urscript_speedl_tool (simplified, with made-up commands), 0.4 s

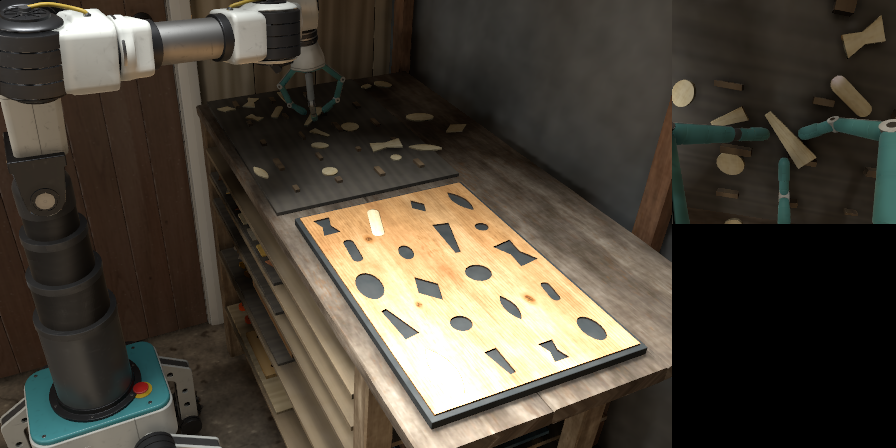R -48 717 1510, 10 99 2, -4 -2 100, 42, tips 0 -27 167, 24 13 167, -24 14 168. Base. Camera 716, 0 56 83, 100 0 0

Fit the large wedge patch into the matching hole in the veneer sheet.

speedl(in_tool([0.000, -0.001, 0.006, 0.00, 0.00, 0.00]), a=5)
rq_move(193)
set_thumb([0.000, 0.000, 0.000])
set_index([0.000, 0.000, 0.000])
set_middle([0.000, 0.000, 0.000])
set_base([0.000, 0.000, 0.000])
